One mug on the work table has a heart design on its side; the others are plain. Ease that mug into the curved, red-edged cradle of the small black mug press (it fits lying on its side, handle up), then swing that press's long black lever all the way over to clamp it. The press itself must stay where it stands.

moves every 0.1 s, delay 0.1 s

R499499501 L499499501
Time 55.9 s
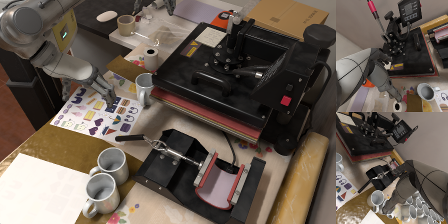C549 R448628378500600500600500493104t509490633i525612635m507613635r489613631e472565440 L489618470500600500400500507104t509510633i525388635m506387635r489387631e468549561

hold
L499497501
Re503499500 L498494501e501496500
R498500501e504498499 L498491501e502493500
Re504496498 L498489501e502491500
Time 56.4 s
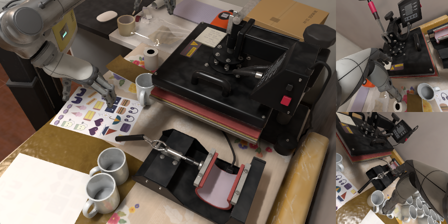C549 R448628378500600500600500493104t509490633i525612635m507613635r489613631e472565440 L489617470500600500400500507104t509510633i525388635m506387635r489387631e468549561

Re505496498 L499488501e502490500
Re505495497 L499485501e501487500
Re506495497 L499483501e501485500
Re506494496 L499482501e502484500
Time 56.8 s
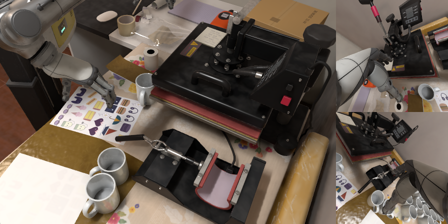C549 R448629378500600500600500493104t509490633i525612635m507613635r489613631e473562437 L489611470500600500400500507104t509510633i525388635m506387635r489387631e468544561

Re507493496 L499480501e502482500
Re507493495 L498479502e502481500
Re507493495 L498477502e501480500
R499499501e506493495 L499476501e501479500
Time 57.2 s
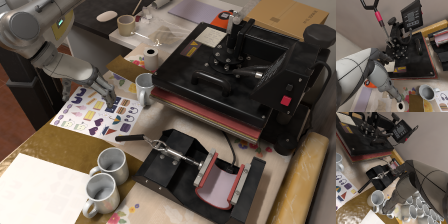C549 R448629378500600500600500493104t509490633i525612635m507613635r489613631e475559435 L489603470500600500400500507104t509510633i525388635m506387635r489387631e468536561

Re506493495 L499476501e501479500
Re506493495 L499476501e501479500
Re506494495 L499476501e501480501
Re506494495 L499476501e501480500
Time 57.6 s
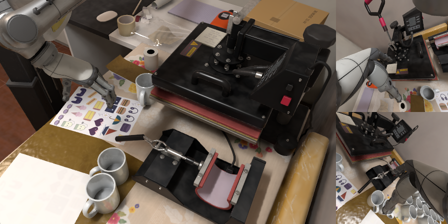C549 R448629378500600500600500493104t509490633i525612635m507613635r489613631e478556431 L489594470500600500400500507104t509510633i525388635m506387635r489387631e467527561

Re505494495 L498476502e501480500
Re505494496 L498477502e501480500
Re505495496 L498479502e502481500
Re505495496 L499480501e502481500
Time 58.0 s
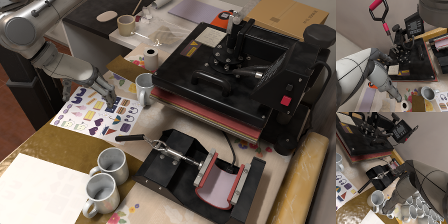C549 R448629378500600500600500493104t509490633i525612635m507613635r489613631e480553428 L489584470500600500400500507104t509510633i525388635m506387635r489387631e467518561

Re504494496 L499481501e503482499
Re504494497 L499483501e503483499
R499498501e503495498 L498485502e503486500
Re502497500 L498488502e502489500
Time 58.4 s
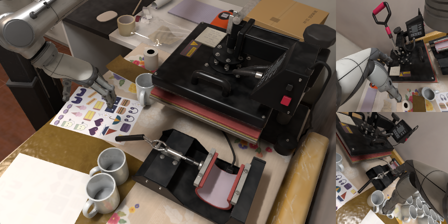C549 R448629378500600500600500493104t509490633i525612635m507613635r489613631e481550425 L489577470500600500400500507104t509510633i525388635m506387635r489387631e468509561

Re502498501 L499490502e501492500
R498498502 L499492501e501494500
L498494501e501497500
L498496501
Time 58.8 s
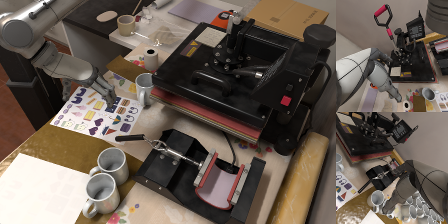C549 R448629378500600500600500493104t509490633i525612635m507613635r489613631e482549424 L489574470500600500400500507104t509510633i525388635m506387635r489387631e468505561

hold
R499498501
hold
hold
R503501499500502498500t500501500i500499500m500499500r500499500e498495499
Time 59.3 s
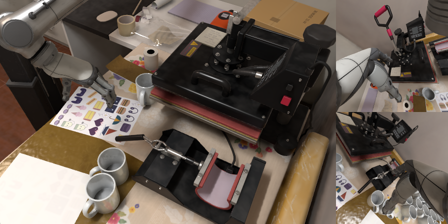C549 R448628378500600500600500493104t509490633i525612635m507613635r489613631e482549424 L489573470500600500400500507104t509510633i525388635m506387635r489387631e467504561

R508504495501505496500t501504501i500495501m500495500r500495500e496488494
R516508491503508492500t501508501i500492501m500492500r500492500e494483486
R522511488504511490500t502510500i500491500m500490500r500490500e494488485
R526513486505513488500t502511500i500490500m500489500r500490500e495495483
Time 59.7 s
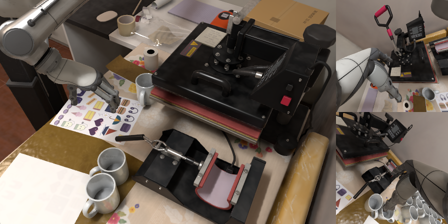C549 R453631375508600503599493485094t510496634i525605636m506606635r489607631e480545420 L489573470500600500400500507104t509510633i525388635m506387635r489387631e468504561

R528515485505514487500t502509500i500491500m500489500r500489500e499503487
R530515485505514486500t501509500i500490500m500489500r500489500e500510488 L499499502
R530516485505515486500t502510500i500490500m500489500r500489500
R529516485505515486500t502510500i500490499m500489500r500489500
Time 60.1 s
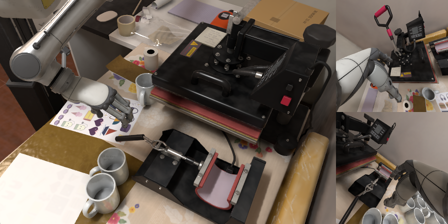C549 R466638368526596507591478465068t512508634i525593636m506593635r489593631e479545413 L489573470500600500400500507104t509510633i525388635m506387635r489387631e468504561

R529516485505515486500t502510500i500490500m500489500r500489500
R529516484505515486500t502510500i500495500m500495500r500495500
R530516484505515486500t500503500i500495500m500495500r500495500e504518498
R530516485504515486500t500502500i500496500e508529509
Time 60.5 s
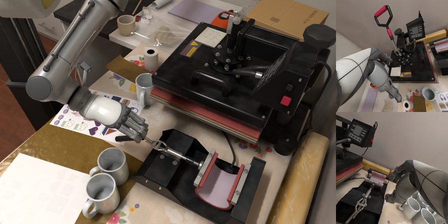C549 R480645361545589507576465445045t514521634i525582636m506581635r489582631e478549407 L489573470500600500400500507104t509510633i525388635m506387635r489387631e467504561

R530517486504515487500t500501500i500498500m500499500e510533517
R530517487505515487500t501510498i500494499m500497499e509535520
R530516487505515486500t500502500i500499500m500499500e508534521
R527515487504514487500t500504500i500497500m500498500e507534521
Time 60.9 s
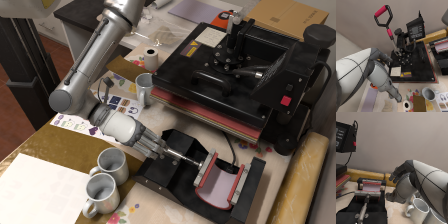C549 R493652354562579502556458429036t515526633i525577635m506578635r489579631e481561412 L489573470500600500400500507104t509510633i525388635m506387635r489387631e467504561

R524514488504512488500t499496501i500502500m500501500e504528518 Le502502499
R518511492503509491500m500501500e503522515
R512507495501507494500i500502500e502515513
R506503498t500499500e502508510
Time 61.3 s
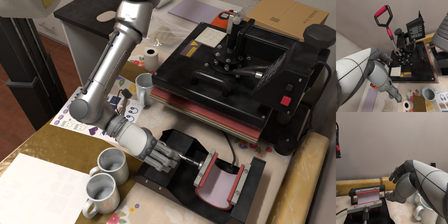C549 R503657349572569496538455419039t514523634i525578635m506579635r489579631e483572418 L489573470500600500400500507104t509510633i525388635m506387635r489387631e468504561

hold
hold
R498498501500500500500
Re501502504
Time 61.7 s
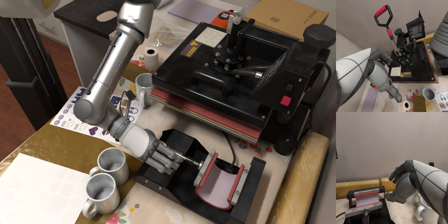C549 R504657349573568494536454418040t514523634i525579635m506579635r489579631e483574420 L489573470500600500400500507104t509510633i525388635m506387635r489387631e468504561

Re501519521
Re500537539
Re497547549
Re491552547
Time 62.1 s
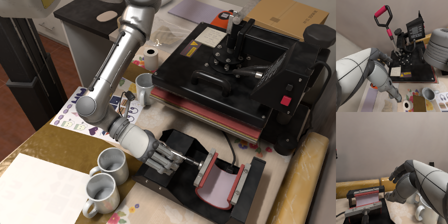C549 R504658348573568495536455418040t514523634i525579635m506579635r489579631e484581427 L489573470500600500400500507104t509510633i525388635m506387635r489387631e468504561

Re486553543
R499498501e481554539
Re477553534
Re473552529
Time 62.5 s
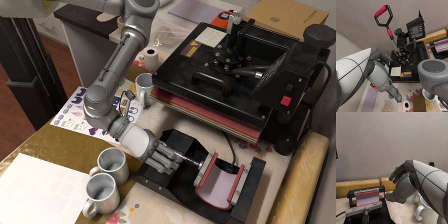C549 R504657349573568495536455418040t514523634i525579635m506579635r489579631e479602444 L489573470500600500400500507104t509510633i525388635m506387635r489387631e468504561

Re470551524
Re467550519
Re465549514
R499499502e470539509
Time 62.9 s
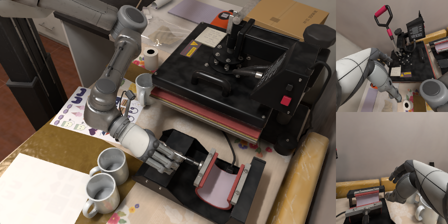C549 R504657349573569495536455418040t514523634i525579635m506579635r489579631e468622454 L489573470500600500400500507104t509510633i525388635m506387635r489387631e468504561

Re483521505
hold
hold
hold
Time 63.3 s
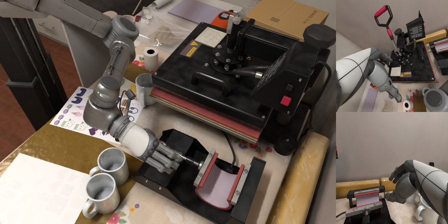C549 R504657349573568494536455418040t514523634i525579635m506579635r489579631e460633456 L489573470500600500400500507104t509510633i525388635m506387635r489387631e468504561

hold
hold
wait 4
R498497497500501499500
R496494491499502499500e496507494
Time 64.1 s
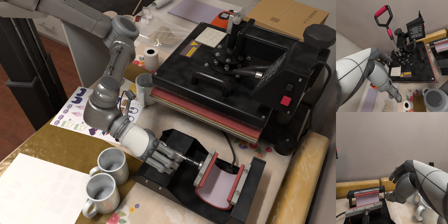C549 R504657349573568494536455418040t514523634i525579635m506579635r489579631e460633456 L489573470500600500400500507104t509510633i525388635m506387635r489387631e468504561

R492491482498504498500e490515490
R489487475497505497500e485521485
R487483470496506496500e481525480
R486479468496507495500e475530477
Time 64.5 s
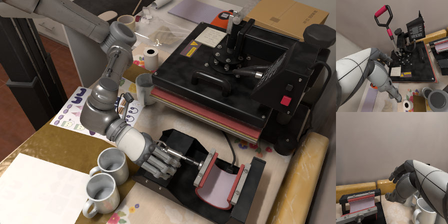C549 R501653340575566488530451418040t514523634i525579635m506579635r489579631e454641450 L489573470500600500400500507104t509510633i525388635m506387635r489387631e468504561

R487477469495506493500e467534474
R490475474495504492500e460536472
R493476481495502491500e452537470
R497480491495499491500e445536470
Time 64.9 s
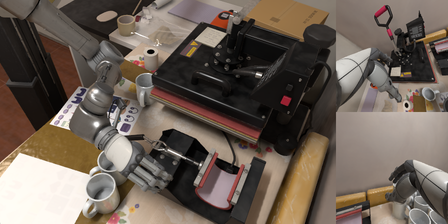C549 R497645329578559479520445419040t514523634i525579635m506579635r489579631e443651442 L489573470500600500400500507104t509510633i525388635m506387635r489387631e468504561

R501488502497495491500e439533471
R505496513499492492500e435529473
R506506524501490493500e432524475
R506516533504488494500e430519477
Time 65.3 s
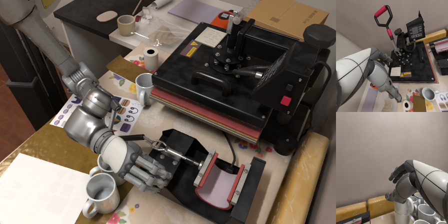C549 R498640328585550481518440422040t514523634i525579635m506579635r489579631e420665430 L489573470500600500400500507104t509510633i525388635m506387635r489387631e468504561

R503526539507487496500e431513479
R499533541509487497500e434507481
R495536541510488498500e440503484
R492535540510489500500e447500486
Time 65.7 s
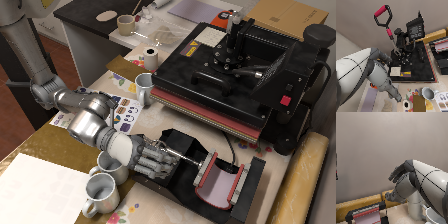C549 R500649343589546499528445421040t514523634i525579635m506579635r489579631e392670423 L489573470500600500400500507104t509510633i525388635m506387635r489387631e468504561

R490532535509490501500e456498488
R490526528508492501500e466496490
R492518520506495501500e477496492
R495509512504497500500
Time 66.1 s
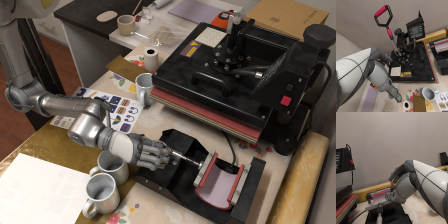C549 R497663357588545516538456419040t514523634i525579635m506579635r489579631e374670420 L489573470500600500400500507104t509510633i525388635m506387635r489387631e468505561

hold
hold
hold
hold
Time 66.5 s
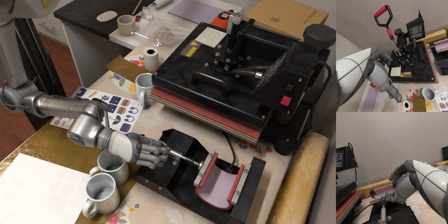C549 R496665360587545520540459418040t514523634i525579635m506579635r489579631e370669419 L489573470500600500400500507104t509510633i525388635m506387635r489387631e468505561

hold
R498497501
R498497502
hold
hold
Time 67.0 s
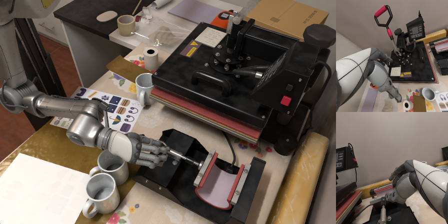C549 R495665360587545520540459418040t514523634i525579635m506579635r489579631e370669419 L489573470500600500400500507104t509510633i525388635m506387635r489387631e468504561

hold
R496500508500498501500
R491501516502496501500
R485503527503493502500
R481505537504490502500
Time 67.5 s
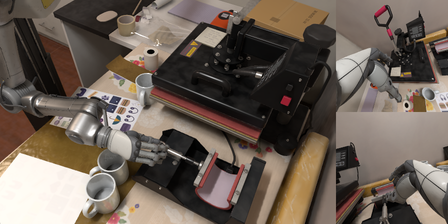C549 R494665363586545523543460419040t514523634i525579635m506579635r489579631e367669419 L489573470500600500400500507104t509510633i525388635m506387635r489387631e468504561

R478507544506488502500
R476509548507487503500
R475510550507486503500
R476511550506486503500
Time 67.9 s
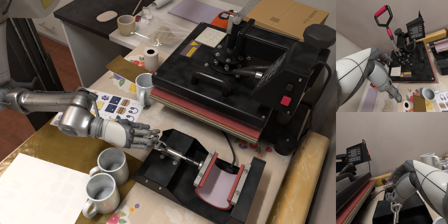C549 R486668381580546538556467424040t514523634i525579635m506579635r489579631e353665418 L489573470500600500400500507104t509510633i525388635m506387635r489387631e468504561

R477513550506486503500
R477514550507485503500
R478516550507485503500
R479517550507485503500
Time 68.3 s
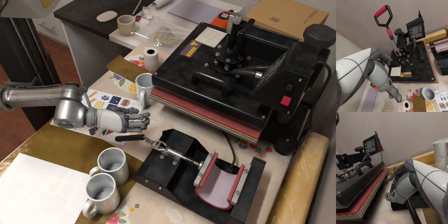C549 R476675404567544559572477434040t514523634i525579635m506579635r489579631e337657410 L489573470500600500400500507104t509510633i525388635m506387635r489387631e468505561

R480519550507486503500
R481520548507486504500
R485524544506487504500
R491528538506488503500
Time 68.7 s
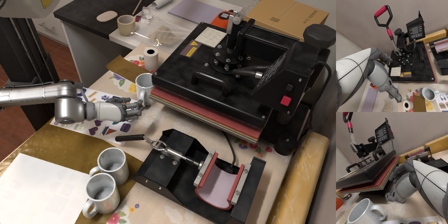C549 R469681422555541573583485446040t514523634i525579635m506579635r489579631e334653404 L489573470500600500400500507104t509510633i525388635m506387635r489387631e468505561

R500531527505490502500
R507532516503493501500
R509527507501495501500
R506520504501497501500
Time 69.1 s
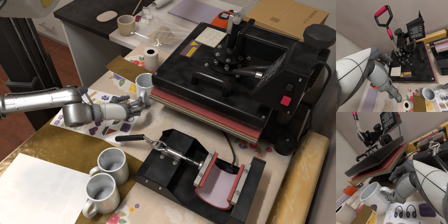C549 R468693434544537582590491456040t514523634i525579635m506579635r489579631e342651390 L489573470500600500400500507104t509510633i525388635m506387635r489387631e468505561

R503509503
R500502502
hold
hold
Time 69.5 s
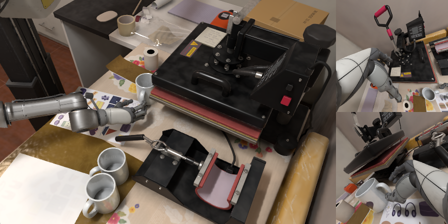C549 R470699435541536584591492459040t514523634i525579635m506579635r489579631e348650385 L489573470500600500400500507104t509510633i525388635m506387635r489387631e468505561

hold
hold
R500500501
R500501501
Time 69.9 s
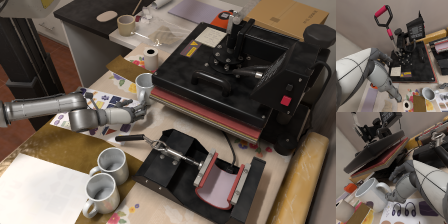C549 R470699435541537584591492459040t514523634i525579635m506579635r489579631e348650385 L489573470500600500400500507104t509510633i525388635m506387635r489387631e468505561

hold
hold
hold
R502501504t501503500i500497500m500497500r500496500
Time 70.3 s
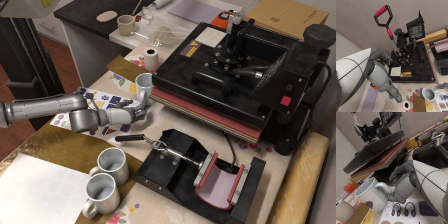C549 R470699435541537583591492459040t514523634i525579635m506579635r489579631e348650385 L489573470500600500400500507104t509510633i525388635m506387635r489387631e468505561

R504503508t501505500i500495500m500495500r500495500
R507506512r500495500
R508507513t501504500i500496500m500496500r500497500
R507506512t500507498i500496499
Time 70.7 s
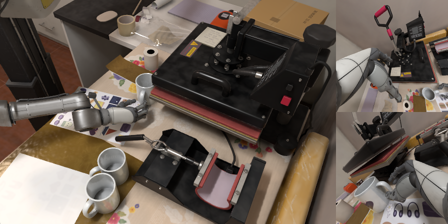C549 R473701438541536584591493459031t515527634i525574635m506574635r489574631e350653387 L489573470500600500400500507104t509510633i525388635m506387635r489387631e468505561

R505504509t500499500i500499500m500499500
R502502506t500501500i500499500
R500500502t500507498i500495499m500498499
Rt500499500i500501500m501500500
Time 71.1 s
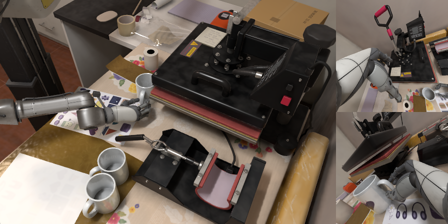C549 R475703441541537584591492459027t515529634i525572635m506573635r489573631e352656391 L489573470500600500400500507104t509510633i525388635m506387635r489387631e468505561

Rt500504500i500498500m500498500
Rt499496502i500501501m500500501r500498500
Rt500501501i500497500m500496500r500495500
Rt500502500i500496500m500495500r500495500
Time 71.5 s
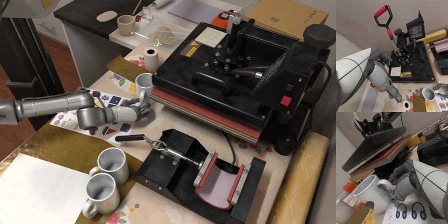C549 R475703441541537584591492459023t515531634i525570635m507571635r489572631e352656391 L489573470500600500400500507104t509510633i525388635m506387635r489387631e468505561

Rt501505500i500496500m500495500r500495500
Ri500496500m500495500r500495500
Rt500503500i500496500m500495500r500495500
Rt501503500i500496500m500495500r500495500
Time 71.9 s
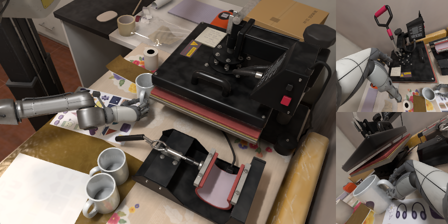C549 R475703441541537584591492459013t516536634i525565635m507565635r489565631e352656391 L489573470500600500400500507104t509510633i525388635m506387635r489387631e468505561

Rt501504500i500496500m500495500r500495500
Ri500495500m500499500r500495500
Rt500501500i500499500r500495500
Rt501514495i499494497m499496497
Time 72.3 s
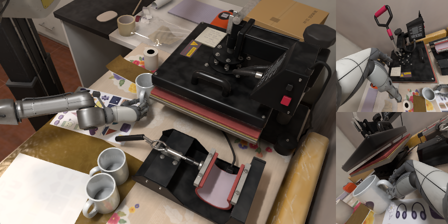C549 R475703441541537584591492459009t516537635i525561636m507562636r489559632e352656391 L489573470500600500400500507104t509510633i525388635m506387635r489387631e468505561

Rt503526489i498487494m499492496
Rt504534484i497482492m499489495
Rt503531485
Rt503531486i496482492m500488495
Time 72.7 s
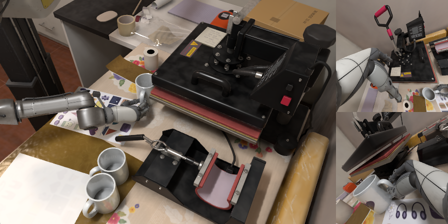C549 R475703441541537583591492459005t517540633i526561635m506562635r489557631e352656391 L489573470500600500400500507104t509510633i525388635m506387635r489387631e468505561

Rt503530486i496481492
Rt503530486
Rt503530486
Rt503530486
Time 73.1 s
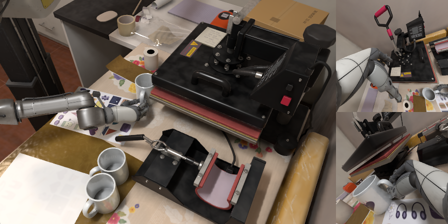C549 R475703441541537583591492459005t517540633i524561635m507562635r489557631e352656391 L489573470500600500400500507104t509510633i525388635m506387635r489387631e468505561

Rt503530486
R499498501t503530486
R495493500t503530486
R490487500t503530486
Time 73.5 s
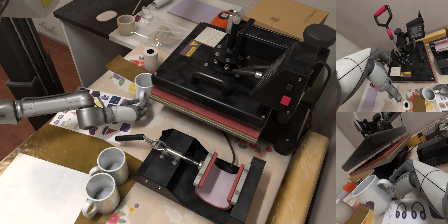C549 R475703441541537584591492459005t517540633i524561635m507562635r489557631e352656391 L489573470500600500400500507104t509510633i525388635m506387635r489387631e468505561

R487478499t502530486
R486473499t502530486
R489474499t502530486
R492480500t502530486i498481491
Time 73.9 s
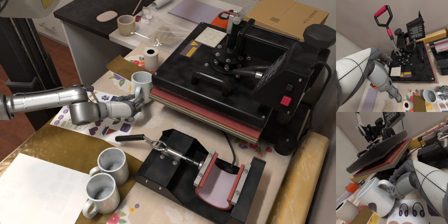C549 R470694440541537583591492459005t517540633i524561635m507561635r489557631e344654395 L489573470500600500400500507104t509510633i525388635m506387635r489387631e468505561

R496488501t502530486
Rt502530486
Rt502531486i496482492
Rt502531486
